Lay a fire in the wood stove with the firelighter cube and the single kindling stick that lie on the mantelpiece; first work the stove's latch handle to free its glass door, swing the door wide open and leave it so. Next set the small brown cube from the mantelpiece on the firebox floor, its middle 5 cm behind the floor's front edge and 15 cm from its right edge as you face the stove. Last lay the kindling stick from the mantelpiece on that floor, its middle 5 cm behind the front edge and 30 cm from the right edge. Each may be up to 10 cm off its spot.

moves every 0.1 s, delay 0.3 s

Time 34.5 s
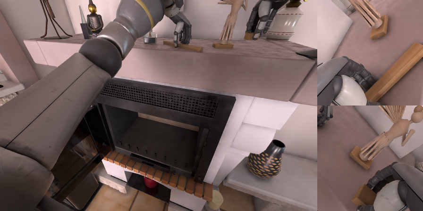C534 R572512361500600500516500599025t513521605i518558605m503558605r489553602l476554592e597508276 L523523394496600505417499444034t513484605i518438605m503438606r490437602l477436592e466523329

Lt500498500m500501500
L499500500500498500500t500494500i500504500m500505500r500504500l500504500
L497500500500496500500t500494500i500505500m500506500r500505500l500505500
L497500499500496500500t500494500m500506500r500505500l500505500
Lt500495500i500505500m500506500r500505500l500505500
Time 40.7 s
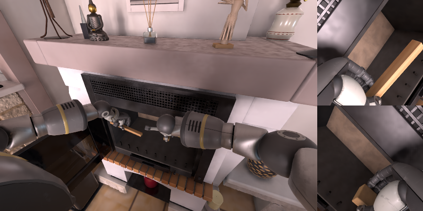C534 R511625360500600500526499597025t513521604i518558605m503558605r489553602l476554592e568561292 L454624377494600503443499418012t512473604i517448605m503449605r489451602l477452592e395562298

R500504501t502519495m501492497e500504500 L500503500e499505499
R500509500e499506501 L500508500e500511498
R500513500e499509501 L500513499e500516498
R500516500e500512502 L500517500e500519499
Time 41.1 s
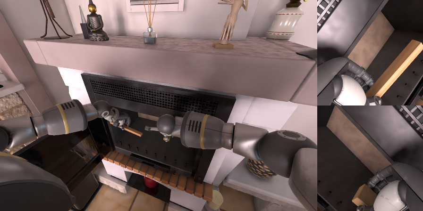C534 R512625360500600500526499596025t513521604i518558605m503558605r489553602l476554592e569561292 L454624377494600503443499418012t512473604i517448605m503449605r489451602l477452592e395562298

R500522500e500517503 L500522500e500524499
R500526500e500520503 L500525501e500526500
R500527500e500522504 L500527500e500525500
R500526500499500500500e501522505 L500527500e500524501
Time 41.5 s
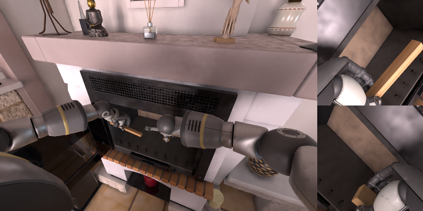C534 R512625360500600500526499596025t513520605i518558605m504558605r489553602l476554592e568558293 L454625377494600503443499418012t512473604i517448605m503449605r489451602l477452592e395562298

R500523500e503521506 L500523500e499522502
R500523500e504522507 L500523500499500500500e499522502
R500524500e505523507 L500524500e498521502
R500522500e506522508 L500523499e498520503
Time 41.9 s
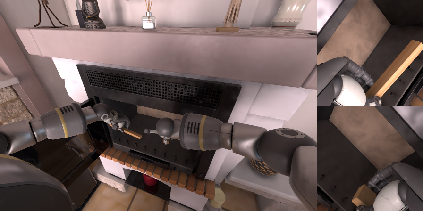C534 R511627358500600500526500596025t513520605i518558605m504558605r489553602l476554592e568558292 L454627375494600503443499418012t512473604i517448605m503449605r489451602l477452592e394564296

R500522500e506522509 L500521500e497519503
R500523500499500500500e506523510 L499523500e498518504
R500523500e507523511 L500522500e498517504
R500523500e507523511 L500522500499500500500t499479492r501505498e498517505
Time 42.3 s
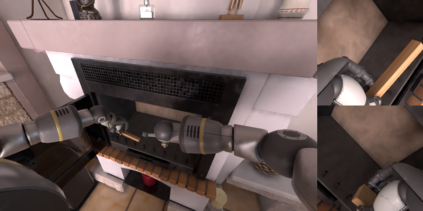C534 R509627353500600499526500596025t513520605i518558605m504558605r489553602l476554592e568558291 L452627370494600502443498418012t512473604i517448605m503449605r489451602l477452592e392563292

R500522500e507523512 L500522500e498515505
R500521500e508523512 L500521500e497513506
R500522500e508524513 L500522500e497513506
R500521500499500501500e508525514 L500521500e497512507
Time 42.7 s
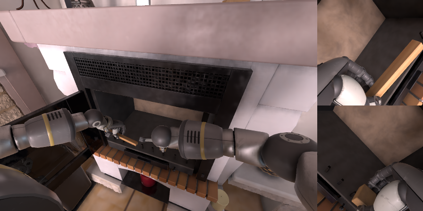C534 R507628347500600498526501596025t513520605i518558605m504558605r489553602l476554592e568559289 L450628364494600502443498418012t513473604i517448605m503449605r489451602l477452592e388562288

R500522500e508526514 L499522500e497510507
R500520500500500500500e507524515 L500520500e498508508
R500520499e507525515 L500520500500500501500e499507509
R500521500t502520494e507525515 L499520500e499505510
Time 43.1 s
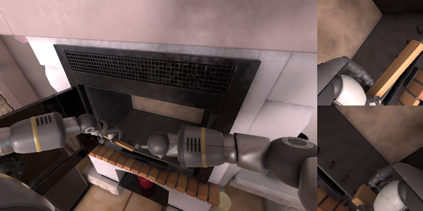C534 R504628339499600498526502596025t513520605i518558605m504558605r489553602l476554592e569560287 L447627356494600501443498418012t513473604i517448605m503449605r489451602l477452592e384558282

R500521500e506526516 L500521500e500503511
R500519500e506525516 L500520500e500500512
R499519500e506525516 L500519500e501499513
R500519500e505525516 L500519500e503498514
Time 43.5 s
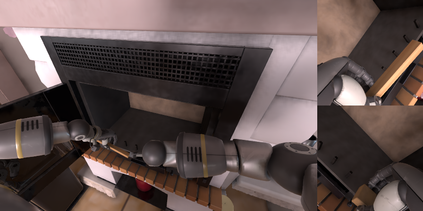C534 R501628331500600498526502596025t514520605i518558605m504558605r489553602l476554592e569562286 L444627348493600501443497418012t513473604i517448605m503449605r489451602l477452592e381553278

R500519500e505525517 L501519500e504495516
R500519500e505526517 L501519501501500499500e506493517
R500519500501500500500e504526517 L501519500e507494518
R500516500e503524517 L500516500e508494516
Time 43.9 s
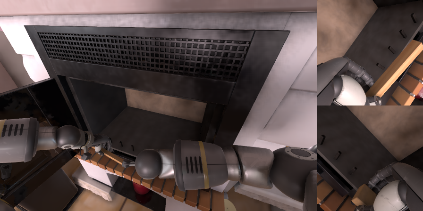C534 R497626321500600498526502596025t514520605i518558605m504558605r489553602l476554592e567562282 L440625338493600501443497418012t513473604i517448605m503449605r489451602l477452592e378541273

R500513501501500499500e503521517 L500512500501500500500e508494514
R500509501e502516515 L500508501e506496509
Re501507510 L500505501e503499504
R500500500501500500500 L500501500501500499500
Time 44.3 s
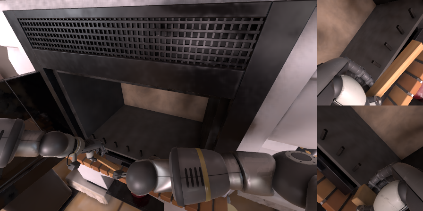C534 R494622312500600499526501596025t514520605i518558605m504558605r489553602l476554592e566562280 L437622329494600502443498418012t513473604i517448605m503449605r489451602l477452592e377528271

L500499499
hold
hold
hold
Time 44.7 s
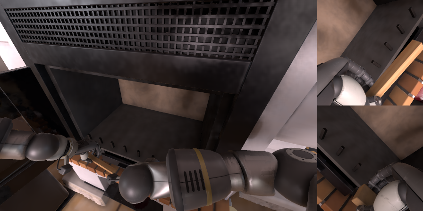C534 R493619309500600501526499596025t514520605i518558605m504558605r489553602l476554592e565561281 L436618325494600504443500418012t513473604i517448605m503449605r489451602l477452592e377522270

R502502509501502499500
R505504520502504499500
R507507531503505499500
R509508539504507499500
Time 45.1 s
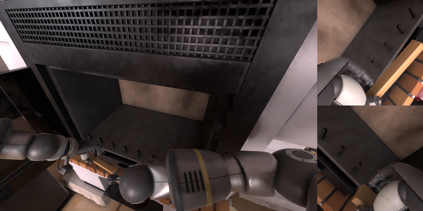C534 R493619309500600501527499596025t514520605i518558605m504558605r489553602l476554592e565561281 L436618326494600504443500418012t513473604i517448605m503449605r489451602l477452592e377522270

R510509543504508498500e492513498
R510509544504508498500e490527492
R511510543504508498500e487530491
R511510543505508498500e483518496
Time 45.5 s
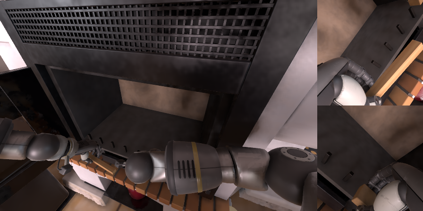C534 R496622323503600506535494593025t514520605i518558605m504558605r489553602l476554592e563561282 L436619326494600504443500418012t513473604i517448605m503449605r489451602l477452592e377522270

R511513543504508498500e479507500
R511516542503507499500e476503502
R511524534500506501500e476502501
R511532526497504503500e476504499
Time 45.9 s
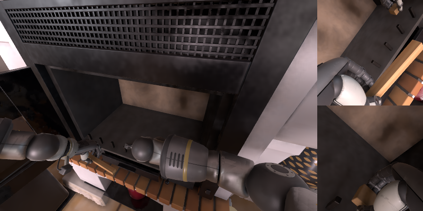C534 R501626342507599510546488588025t514520605i518558605m504558605r489553602l476554592e557570279 L436618325494600504443500418012t513473604i517448605m503449605r489451602l477452592e377522270

R509532516495502504500e480507497
R506529507494501504500e486509496
R505522503495500504500e490507497
R503516502496500503500e492505497
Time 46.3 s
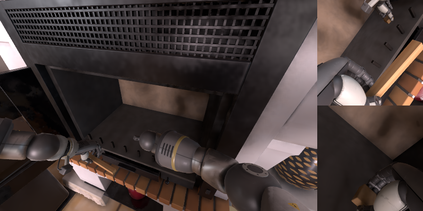C534 R505635355506599509552489585025t514520605i518558605m504558605r489553602l476554592e547571279 L436619325494600504443500418012t513473604i517448605m503449605r489451602l477452592e377523270

R502509502
R500508500499500501500
hold
R501501500
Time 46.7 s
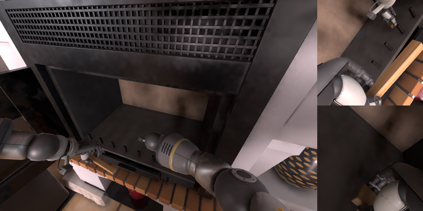C534 R507645357501600501553499585025t514520605i518558605m504558605r489553602l476554592e542574278 L436619326494600504443500418012t513473604i517448605m503449605r489451602l477452592e377522270

hold
hold
Rt502515496i499491498m500494498
Rt501505499i500497499m500498499
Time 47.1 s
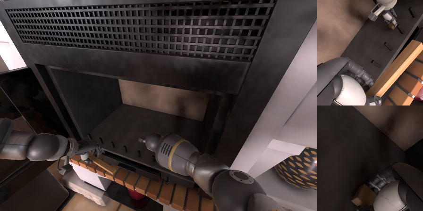C534 R507647357500600500553500585025t514520605i518558605m504558605r489553602l476554592e541575278 L436619325494600504443500418012t513473604i517448605m503449605r489451602l477452592e377522270

R500501500t500499500i500501500m500501500
Rr500501500l500501500
Rt499500500i500501500m500501500r500502500l500502500 Lt500479492m500506498r501505498
Rt500499500i500501500m500501500
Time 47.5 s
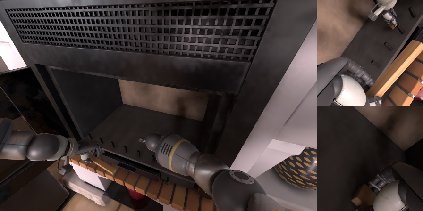C534 R507647357500600500553500585026t514519605i518558605m504558605r489553602l476554592e541575278 L436619325494600504443500418012t513473604i517448605m503449605r489451602l477452592e377522270

Rt500497500i500503500m500503500r500504500l500504500
Rt499493499i500506500m500506500r500508500l500508500
Rt499489499i500509500m500509500r500513500l500513500
Rt499489499i500511500m500511500r500514500l500515500
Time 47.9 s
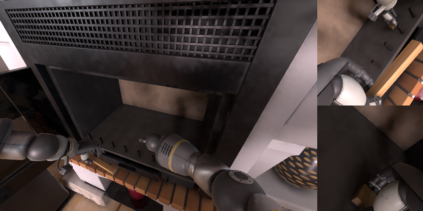C534 R507647357500600500553500585030t514518605i518560605m504560605r489555602l476556592e541575278 L436619325494600504443500418012t513473604i517448605m503450605r490451602l477452592e377522270

Rt499492500i500509500m499510500r500512500l501510500
Rm499505500
Rl501503499
hold
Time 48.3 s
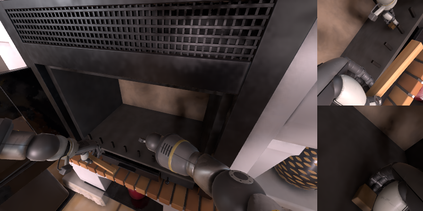C534 R507647357500600500553500585051t513507604i518571605m504571605r489569603l476572592e541575278 L436619325494600504443500418012t513473604i517448605m503450605r490452602l477452592e377522270

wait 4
R500499500
R499494499
R499488499501500499500
R497480499
